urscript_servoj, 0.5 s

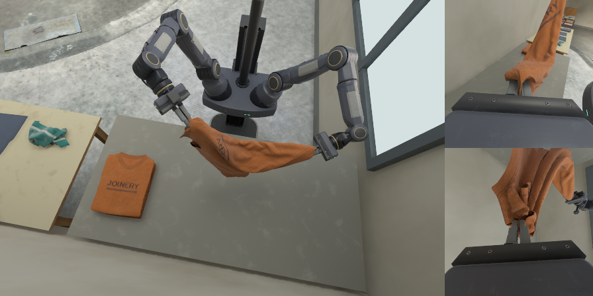R joints 5 12 11 63 26 67 -57, 556 -167 1427, 55 69 -47, -79 62 -1, 4. L joints 38 19 13 83 49 76 -105, 524 292 1236, 44 -83 -35, -88 -47 0, 4. Torso joints 590. Base. Camera 893 -28 2069, -38 -2 -92, -16 99 4
servoj([0.0878, 0.2143, 0.1932, 1.1018, 0.4565, 1.1625, -0.9862]) # right
rq_move(246) # right
servoj([0.6709, 0.3329, 0.2333, 1.4445, 0.8579, 1.3271, -1.8361]) # left
rq_move(246) # left
set_torso([0.590])
set_base([0.000, 0.000, 0.0000])

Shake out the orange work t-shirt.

servoj([0.1987, 0.2998, 0.1527, 1.1438, 0.4194, 1.2900, -1.1979]) # right
rq_move(251) # right
servoj([0.6272, 0.2752, 0.1897, 1.1633, 0.7030, 1.4670, -1.5374]) # left
rq_move(255) # left
